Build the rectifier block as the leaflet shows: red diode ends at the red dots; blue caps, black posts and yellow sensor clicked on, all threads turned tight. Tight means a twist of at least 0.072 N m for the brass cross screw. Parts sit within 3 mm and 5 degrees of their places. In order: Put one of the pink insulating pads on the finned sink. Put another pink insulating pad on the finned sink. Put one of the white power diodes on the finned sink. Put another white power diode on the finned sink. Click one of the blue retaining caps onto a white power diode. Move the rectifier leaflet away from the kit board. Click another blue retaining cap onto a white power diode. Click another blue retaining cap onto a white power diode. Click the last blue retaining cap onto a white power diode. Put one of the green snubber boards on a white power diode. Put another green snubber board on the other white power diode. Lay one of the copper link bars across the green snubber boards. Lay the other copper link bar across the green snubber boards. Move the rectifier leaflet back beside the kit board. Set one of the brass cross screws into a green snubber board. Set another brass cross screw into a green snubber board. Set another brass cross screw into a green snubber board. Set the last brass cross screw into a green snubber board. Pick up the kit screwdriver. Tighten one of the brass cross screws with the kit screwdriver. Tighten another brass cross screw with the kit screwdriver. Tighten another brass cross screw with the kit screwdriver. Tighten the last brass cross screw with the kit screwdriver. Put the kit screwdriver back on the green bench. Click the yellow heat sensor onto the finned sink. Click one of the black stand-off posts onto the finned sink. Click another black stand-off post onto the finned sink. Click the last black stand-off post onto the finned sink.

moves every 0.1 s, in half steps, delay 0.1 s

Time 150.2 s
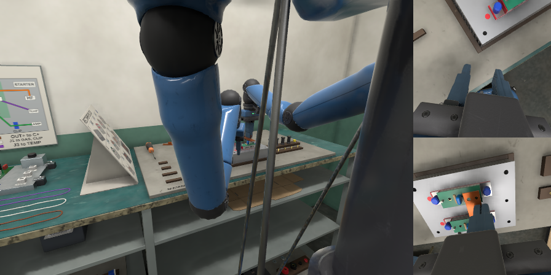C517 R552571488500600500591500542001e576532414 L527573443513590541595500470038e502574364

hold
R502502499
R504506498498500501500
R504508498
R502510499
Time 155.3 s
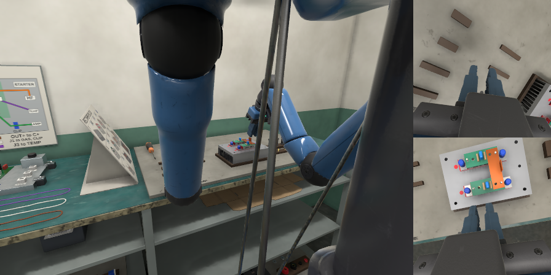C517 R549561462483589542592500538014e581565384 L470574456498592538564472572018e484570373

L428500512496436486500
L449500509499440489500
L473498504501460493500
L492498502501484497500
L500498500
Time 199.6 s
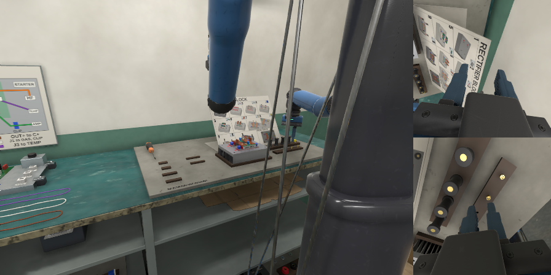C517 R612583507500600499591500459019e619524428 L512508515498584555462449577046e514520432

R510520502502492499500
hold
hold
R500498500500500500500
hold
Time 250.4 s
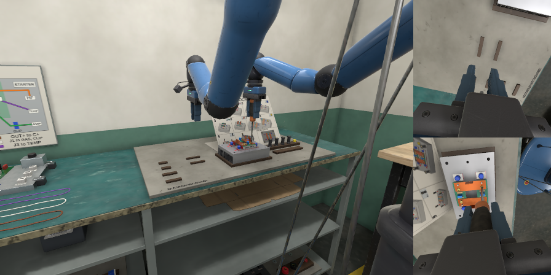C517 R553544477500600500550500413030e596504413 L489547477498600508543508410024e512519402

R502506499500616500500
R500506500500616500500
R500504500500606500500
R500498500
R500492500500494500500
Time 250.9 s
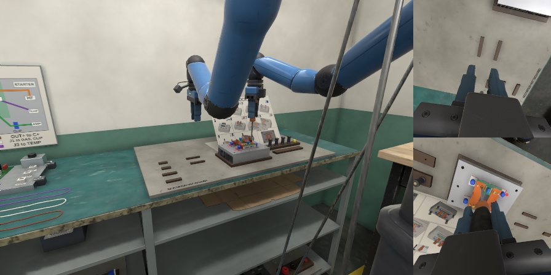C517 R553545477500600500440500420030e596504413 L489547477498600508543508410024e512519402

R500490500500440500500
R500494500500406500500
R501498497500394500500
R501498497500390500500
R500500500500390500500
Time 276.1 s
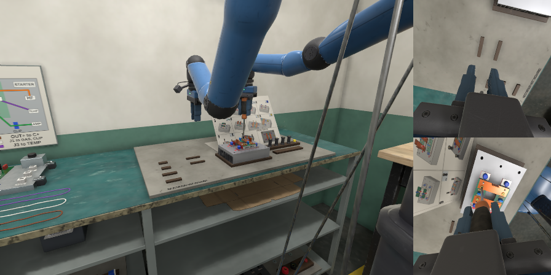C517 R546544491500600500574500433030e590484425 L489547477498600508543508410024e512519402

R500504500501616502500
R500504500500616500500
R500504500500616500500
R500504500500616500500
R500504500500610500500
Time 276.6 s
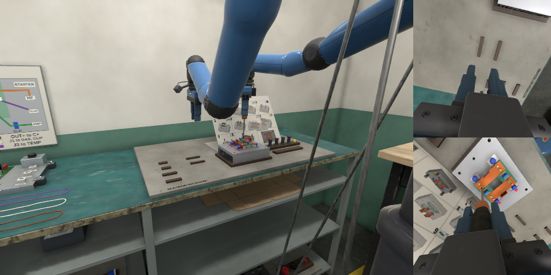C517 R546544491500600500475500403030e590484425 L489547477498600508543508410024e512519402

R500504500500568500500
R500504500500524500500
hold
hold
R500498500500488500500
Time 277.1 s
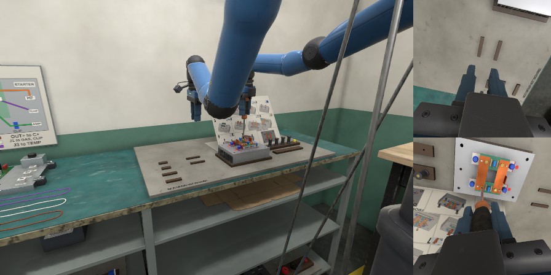C517 R546544491500600500430500429030e590484425 L489547477498600508543508410024e512519402

R500490500500468500500
R500490500500436500500
R501494497500406500500
R501498497500392500500
R499498498500390500500
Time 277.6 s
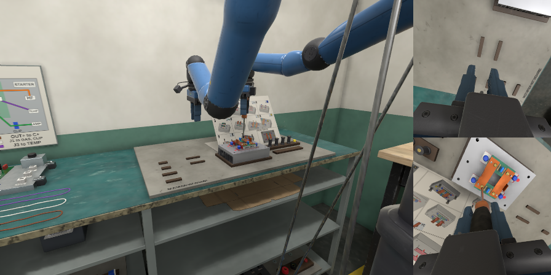C517 R546543492500600500470500405030e590484424 L489547477498600508543508410024e512519402

R500498500500390500500
R500498500500390500500
R502500499500390500500
R502500499500390500500
R502500499500390500500
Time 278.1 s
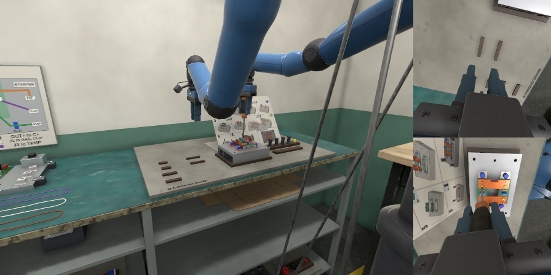C517 R546543491500600500568500426030e590485424 L489547477498600508543508410024e512519402

R502498499500390500500
R499498498499390498500
R499498498499388498500
R500498500500388500500
R500498500500390500500
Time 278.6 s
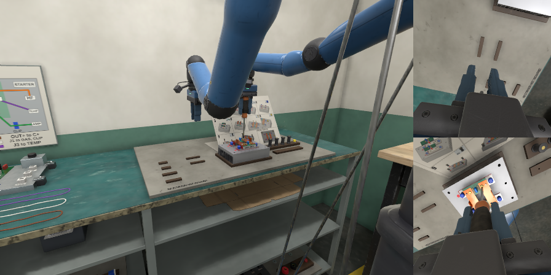C517 R546543491500600500597500523030e590484425 L489547477498600508543508410024e512519402

R502500499500390500500
R502500499500390500500
R500498500500390500500
R500498500500390500500
R500498500500390500500
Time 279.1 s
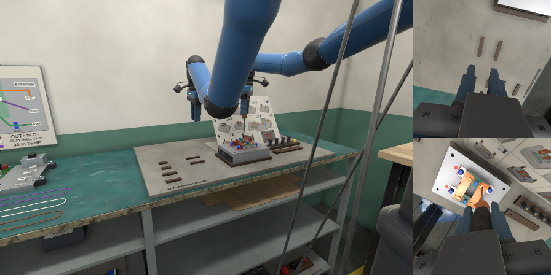C517 R546543491500600500538500592030e590484425 L489547477498600508543508410024e512519402

R500498500500390500500
R499498498500390500500
R499500498500396500500
R500506500501430502500
R500510500501476502500
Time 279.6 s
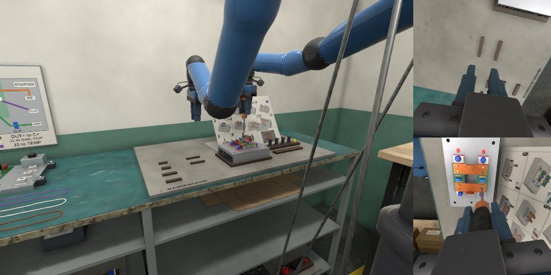C517 R546543491500600499432501573030e590484425 L489547477498600508543508410024e512519402

R502508499500538500500
R500504500500590500500
R500504500500612500500
R500504500500614500500
R500504500500616500500
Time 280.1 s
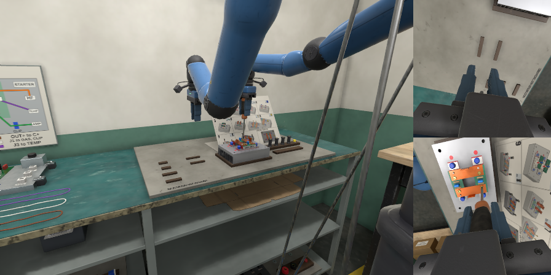C517 R546544491500600500469500595030e590484425 L489547477498600508543508410024e512519402

R502504499500616500500
R502504499500616500500
R502504499500616500500
R500504500500616500500
R500504500500616500500
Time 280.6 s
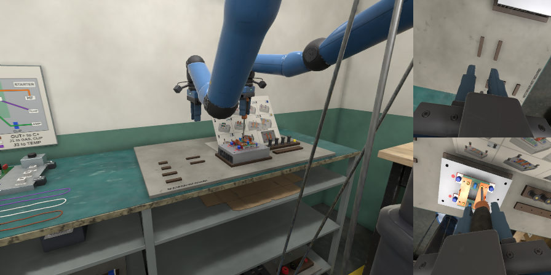C517 R546544491500600500570500572030e590485424 L489547477498600508543508410024e512519402

R500504500500616500500
R502504499500616500500
R502506499500616500500
R500506500500616500500
R500506500500618500500
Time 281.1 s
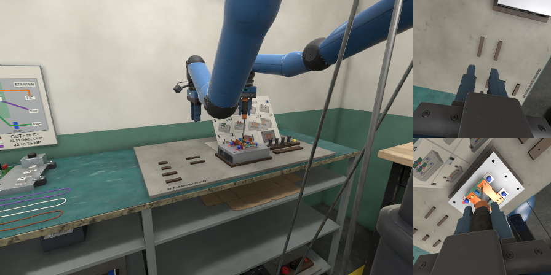C517 R546544491500600500596500471030e590485424 L489547477498600508543508410024e512519402

R500506500500616500500
R500506500500616500500
R500506500500616500500
R502506499501616502500
R502506499501616502500
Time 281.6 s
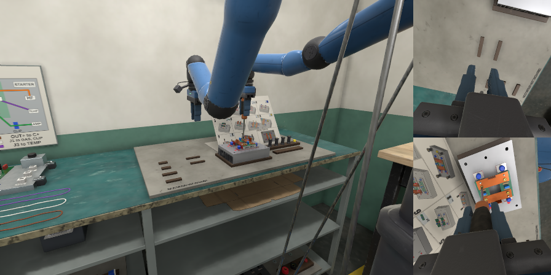C517 R546544491501600500518500402030e590483425 L489547477498600508543508410024e512519402

R500506500500616500500
R500504500500608500500
R500498500500556500500
R500492500500492500500
R500490500500440500500
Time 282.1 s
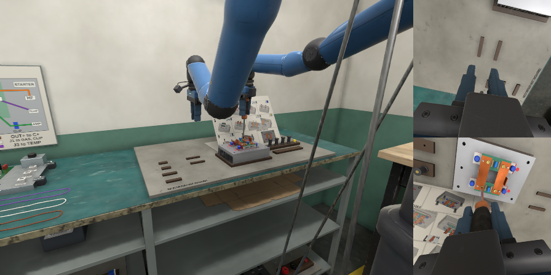C517 R546545491500600500435500424030e590484424 L489547477498600508543508410024e512519402

R499494498500406500500
R501498497500394500500
R501498497500390500500
R502498499500390500500
R500500500500390500500
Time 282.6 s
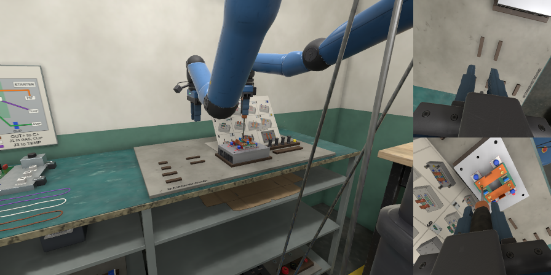C517 R546543491500600500511500401030e590485424 L489547477498600508543508410024e512519402

R500500500500390500500
R502498499500390500500
R502498499500390500500
R501500497500390500500
R499498498500390500500
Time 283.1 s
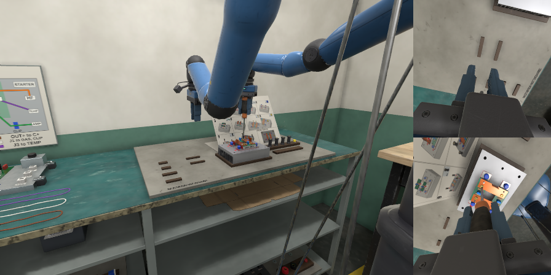C517 R546543491500600500587500451030e590485424 L489547477498600508543508410024e512519402

R500498500500390500500
R500498500502390499500
R502500499502390499500
R502500499500390500500
R500498500500390500500
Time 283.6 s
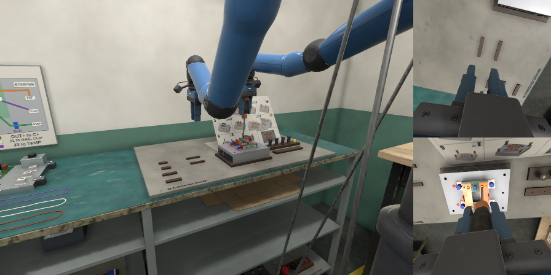C517 R546543491500600500579500561030e590485424 L489547477498600508543508410024e512519402

R500498500500390500500
R500498500502390499500
R500498500502388499500
R499500498500390500500
R499500498500390500500
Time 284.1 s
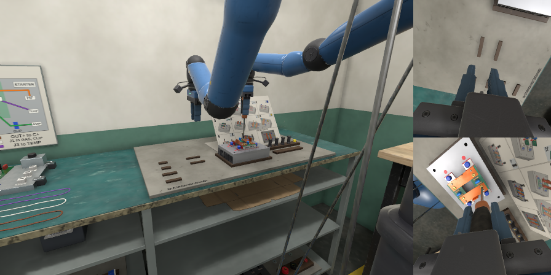C517 R546543492500600500486500599030e590485424 L489547477498600508543508410024e512519402

R500498500500398500500
R500498500500436500500
hold
hold
R502498499500500500500
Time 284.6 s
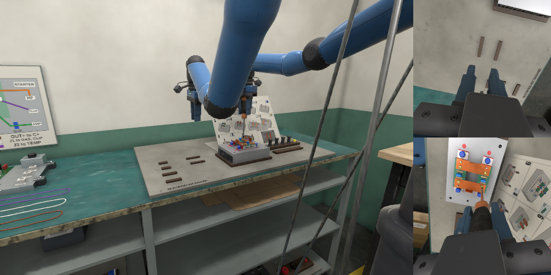C517 R546544492500600500425500567030e590484425 L489547477498600508543508410024e512519402

hold
R500500500500498500500
R499504498502494499500
R501508497502498499500
R501506497500540500500
R502502499500588500500
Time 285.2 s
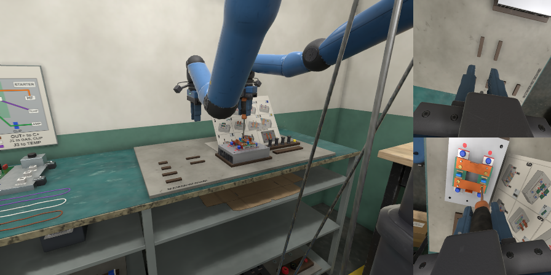C517 R546544491500600500424500565030e590485424 L489547477498600508543508410024e512519402

R502502499500610500500
R502502499500614500500
R502502499499614498500
R502502499497614499500
R502502499500614500500
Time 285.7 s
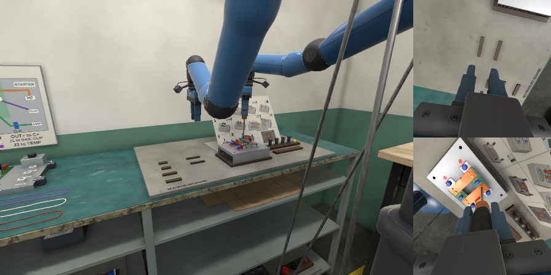C517 R546545491500600500522500597030e590485424 L489547477498600508543508410024e512519402

R501502497500616500500
R501502497500616500500
R501502497498614501500
R502502499498614501500
R499502498497614499500
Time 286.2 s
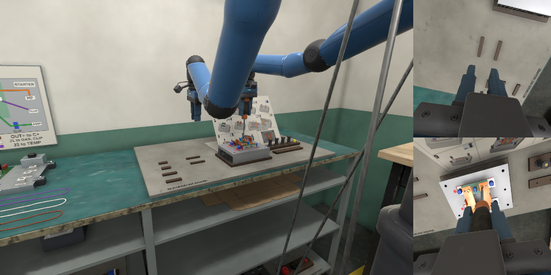C517 R546545491500600501597500524030e590486424 L489547477498600508543508410024e512519402

R499502498497614499500
R501502497498614501500
R501502497498614501500
R499502498498616501500
R499502498500616500500
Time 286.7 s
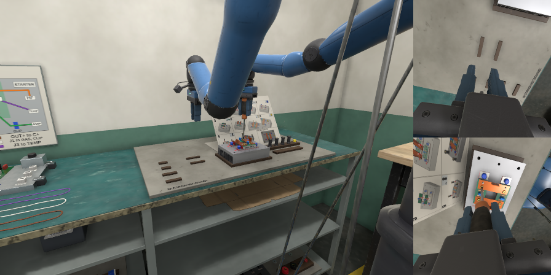C517 R546545491500600500566500425030e590485424 L489547477498600508543508410024e512519402

R499502498500614500500
R499502498498614501500
R500502500498614501500
R500502500500614500500
R499502498500604500500
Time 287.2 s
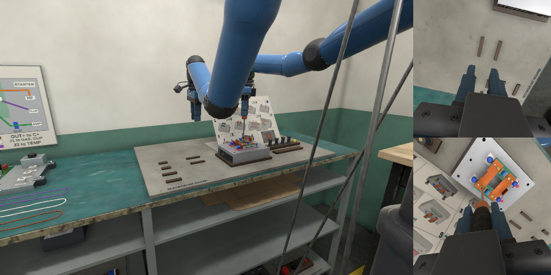C517 R546545491500600500474500403030e590485424 L489547477498600508543508410024e512519402

R499496498501552502500
R500490500500492500500
R500488500500440500500
R500492500500406500500
R501498497500392500500
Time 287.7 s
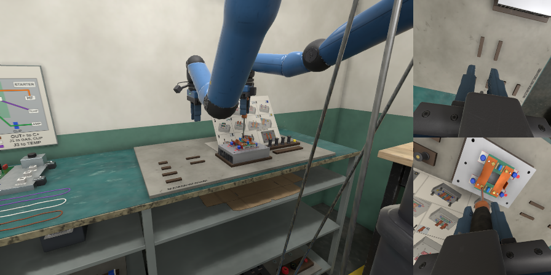C517 R546543491500600500452500413030e590485424 L489547477498600508543508410024e512519402

R500498500500390500500
R500500500500390500500
R500498500500390500500
R501498497500390500500
R501498497500390500500
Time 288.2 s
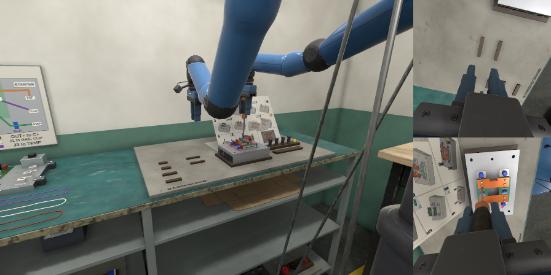C517 R546543491500600500560500420030e590485424 L489547477498600508543508410024e512519402

R500498500500390500500
R500498500500390500500
R502498499500390500500
R502500499499390498500
R500500500500390500500
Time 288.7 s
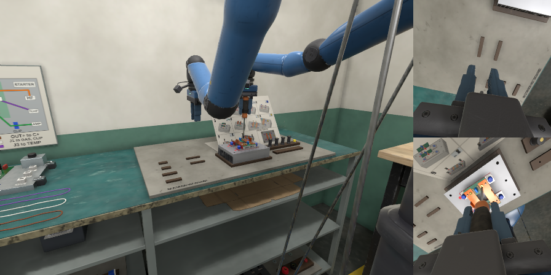C517 R546543491500600500599500513030e590485424 L489547477498600508543508410024e512519402

R500498500500390500500
R502498499500390500500
R500498500500390500500
R500498500502390499500
R500498500502390499500
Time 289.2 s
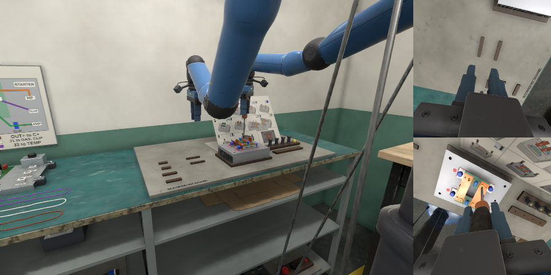C517 R546543491500600499538500592030e590484425 L489547477498600508543508410024e512519402

R499498498500390500500
R499498498500390500500
R500498500500390500500
R500502500500396500500
R500506500500430500500
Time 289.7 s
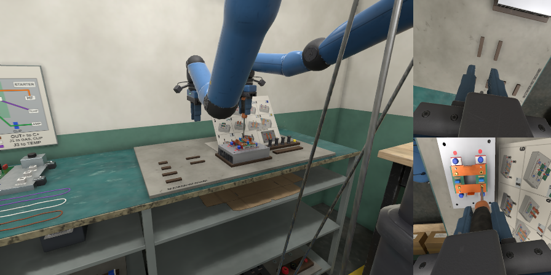C517 R546543491500600500439500579030e590485424 L489547477498600508543508410024e512519402

R502512499500468500500
hold
R502502499500498500500
hold
hold
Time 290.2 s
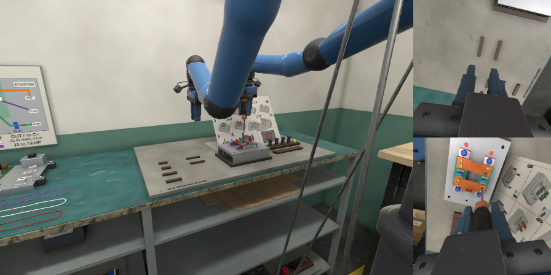C517 R546545491500600500422500562030e590485424 L489547477498600508543508410024e512519402

R500502500500544500500
R500502500500590500500
R500502500500604500500
R502502499500606500500
R502502499500606500500
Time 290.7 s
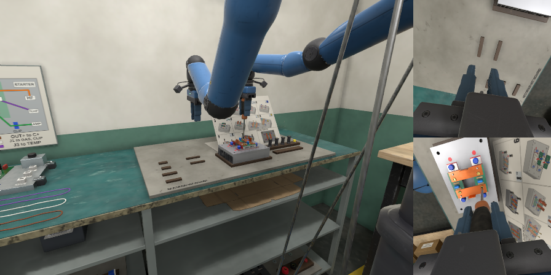C517 R546545491500600500473500596030e590484425 L489547477498600508543508410024e512519402

R502502499500606500500
R502502499499606498500
R500502500499606498500
R501502497500606500500
R501502497500606500500
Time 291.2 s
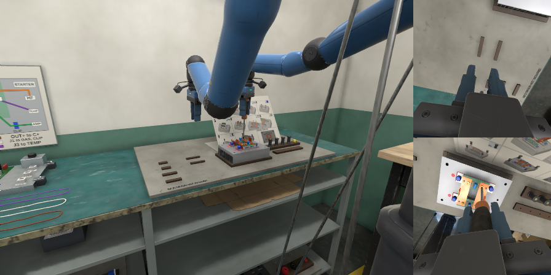C517 R546545491500600500567500574030e590484425 L489547477498600508543508410024e512519402

R502502499498606501500
R502502499498604501500
R501502497498604501500
R499502498500606500500
R499502498499608498500
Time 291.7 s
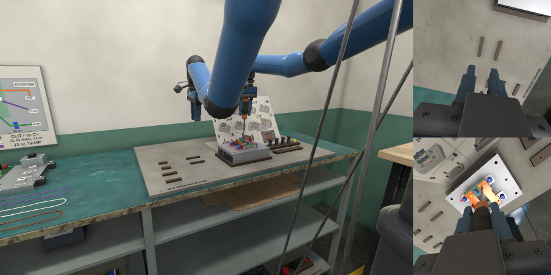C517 R546545491500600500599500484030e590485424 L489547477498600508543508410024e512519402

R499502498498606501500
R501502497498606501500
R499502498498606501500
R499502498498606501500
R499502498500602500500
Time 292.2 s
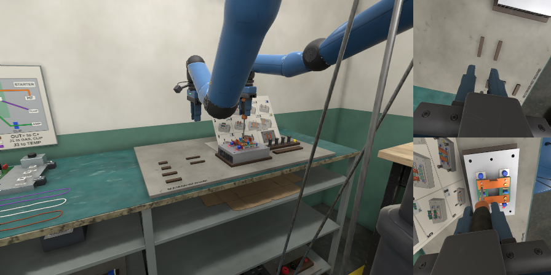C517 R546545491500600500539500408030e590485424 L489547477498600508543508410024e512519402

R500498500500492500500
hold
hold
hold
hold
R501494497502488499500
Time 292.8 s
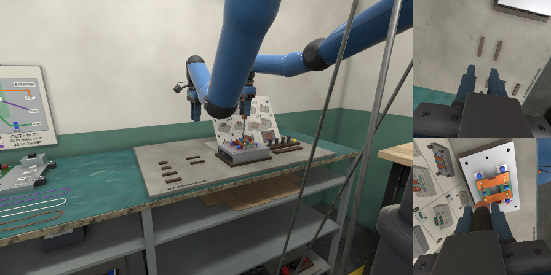C517 R546545491500600500533500406030e590485424 L489547477498600508543508410024e512519402

R501488497502472499500
R502480499499436498500
R500470500499402498500
R499464498502388499500
R496466497504384500500
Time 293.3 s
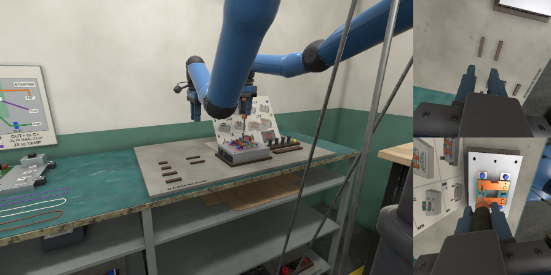C517 R546544491500600499571499429030e590485424 L489547478498600507543507410024e512519402

R490470498505384502500
R490496489500386500500
R487504491499386498500
R483504492499386498500
R482502491500386500500
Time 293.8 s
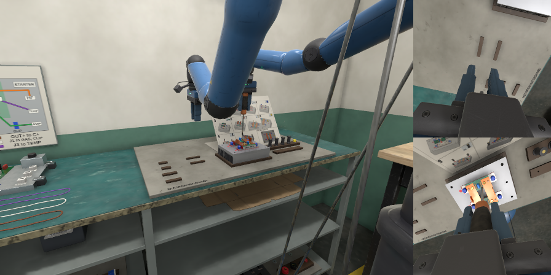C517 R544539490500600501595500531030e589485424 L489547477498600508543508410024e512519402

R484498490500386500500
R486498489500386500500
R484496490500386500500
R484498490500386500500
R488498493500386500500
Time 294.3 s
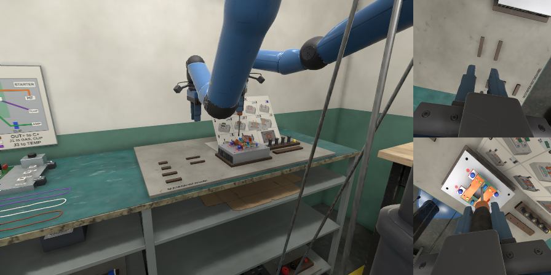C517 R540539488500600500517500599030e587483423 L489547477498600508543508410024e512519402

R491500495500386500500
R494500496500386500500
R499504498500386500500
R502508499502394499500
R502506499502434499500
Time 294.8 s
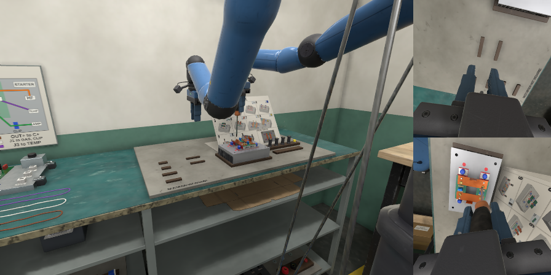C517 R537540486500600499427500568030e585482423 L489547477498600508543508410024e512519402

R499502498500478500500
hold
hold
hold
hold
R503502505500542500500
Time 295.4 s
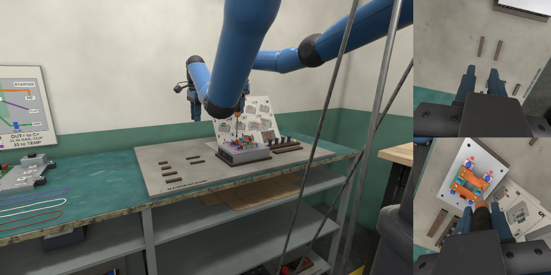C517 R537541486500600500406500534030e585482422 L489547477498600508543508410024e512519402

R504504509501584502500
R503502507501598502500
R501504502500592500500
R500510500500556500500
R499514498500528500500
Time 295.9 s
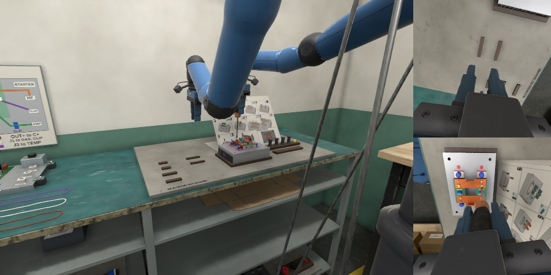C517 R538542488500600500448500586030e585481423 L489547477498600508543508410024e512519402

R499510498500552500500
R500504500500590500500
R500502500500608500500
R500502500500612500500
R502502499500612500500
